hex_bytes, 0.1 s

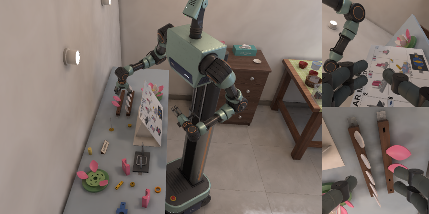R -219 1206 1596, -3 95 31, -98 -8 16, 50, tips 0 -34 145, 12 34 147, -12 33 147. L 146 1095 1292, -38 8 92, 46 88 12, 20, tips 0 19 145, 12 -18 147, -12 -18 146. Base. Camera 2192, 3 64 77, 100 -5 0

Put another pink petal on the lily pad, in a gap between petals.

7C38298497957F470598A800800800800800800800800800802800804800800800D75800800800800800800800800800800800800
